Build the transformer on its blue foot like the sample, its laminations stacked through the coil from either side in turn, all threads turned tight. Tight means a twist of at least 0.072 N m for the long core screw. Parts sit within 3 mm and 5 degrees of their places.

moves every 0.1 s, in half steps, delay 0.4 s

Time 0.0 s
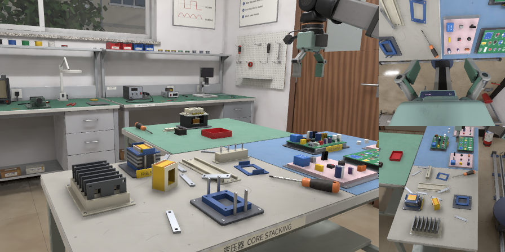C511 R591503497500600500585500553096e603456477

hold
B500503500
B500512500
B500524500
B500536500
B500547500
B500555500
B500562501
B500566501
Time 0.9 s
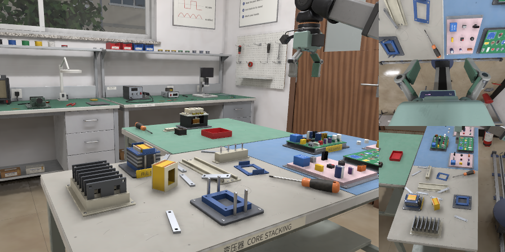C511 R586503494500600500585500553096e599456475

B501568500
B501567500
B500564500
B500559501
B500552500
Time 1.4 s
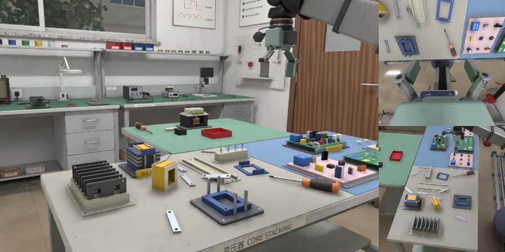C511 R559503477500600500585500553096e574456459

B500544500
B500533500
B500522500
hold
hold
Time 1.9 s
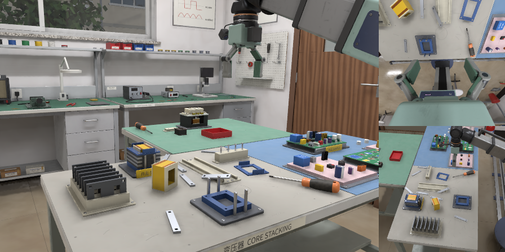C511 R532503461500600500585500553096e546456442

hold
hold
hold
hold
R492516489500502500500
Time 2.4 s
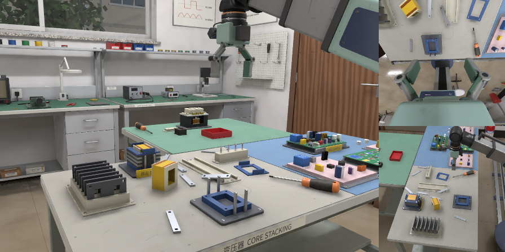C511 R526503457500600500585500553096e537456437

R481536474500504500460
R465564456500508500460
R453586440500512500460
R442606425500516500460
R436618417500518500476
R432622413500518500500
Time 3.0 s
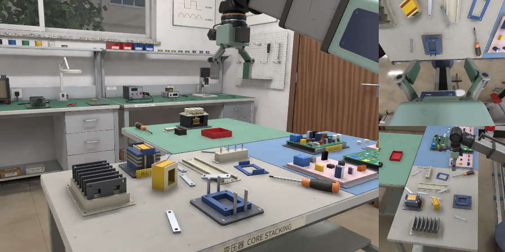C511 R525505456500600500585500552095e537458436

R434624411500518500500
R432624413500518500500
R434624411500518503500
R431624411500518503500
R434622411500518503500
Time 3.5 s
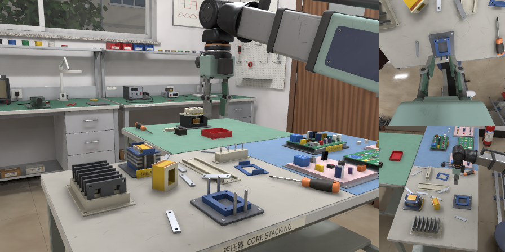C511 R514526442501600500590499543033e528475423

R436616417500518500500
R443606424500516500500
R453586440499512501500
R465564456499508501500
R479538473
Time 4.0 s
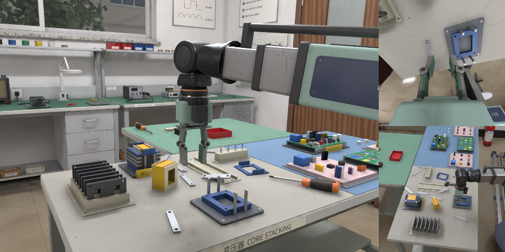C511 R500551424500600500595500531033e517497407

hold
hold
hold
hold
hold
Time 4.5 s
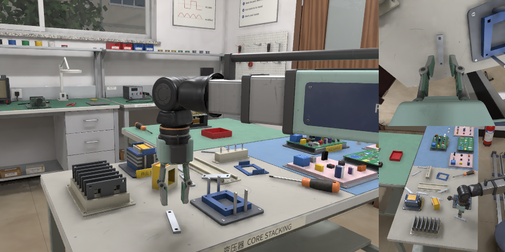C511 R490568413500600500597500523033e510511397

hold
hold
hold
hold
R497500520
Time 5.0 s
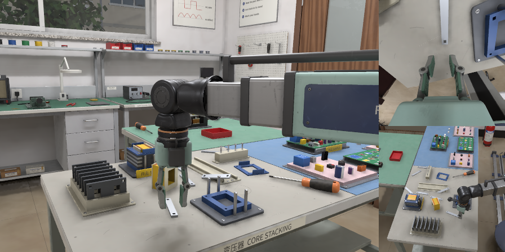C511 R490569412500600500597500523033e510511397

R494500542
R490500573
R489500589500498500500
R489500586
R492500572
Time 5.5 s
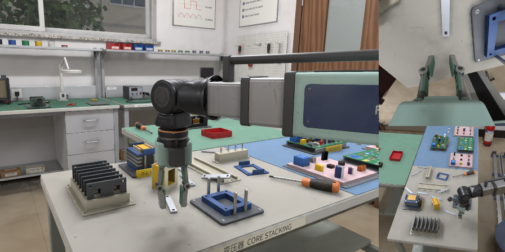C511 R490569412500600500597500523033e510511397

R494500545
hold
hold
hold
hold
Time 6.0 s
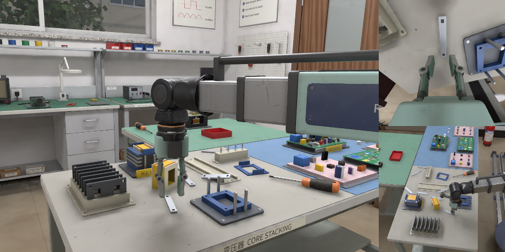C511 R488569428500600500597500524033e507511411

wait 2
R500512511
R498524521
R497536525500498500500
R497542523
R500542514
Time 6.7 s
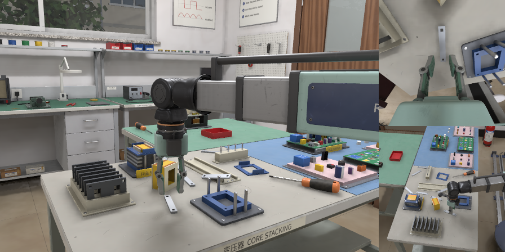C511 R488569431500600500597500524033e506511414

R500540508
R500530503
hold
hold
R500502500500500500475
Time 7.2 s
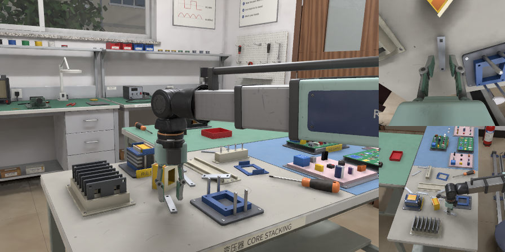C511 R487576435500600500597500525033e505517417

R500500500
hold
hold
hold
hold
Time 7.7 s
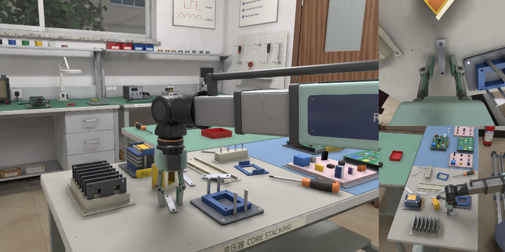C511 R487579435500600500597500525033e505520418

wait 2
R500482500
R501462499
R508436500500498500500
R518418502500494500500
R538414505500490500500
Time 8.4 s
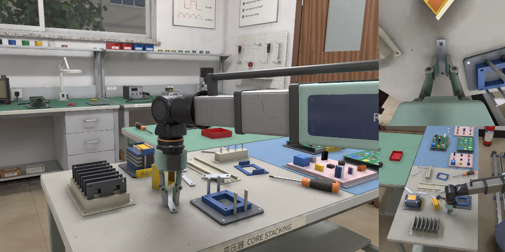C511 R487579435500600500597500525014e505520418

R561418508500486500500
R590432513500484500500
R616446516500480500500
R634462518500478500500
R643478518501478499500
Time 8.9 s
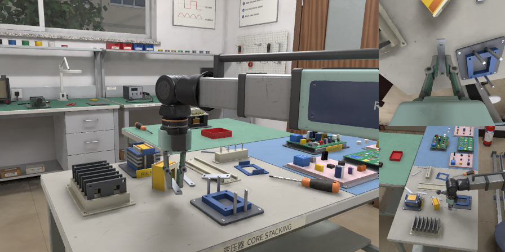C511 R491565435500600500596500528014e508510418

R637494515501480499500
R624510511501480499500
R596526504501482499500
R566540500500486500500
R534554492500488500500
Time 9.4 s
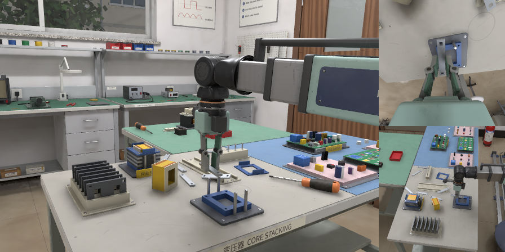C511 R515556438499600500591501541014e528501419

R510566487
R495564486500494497500
R487554487
R489534491
R492518494500500500500
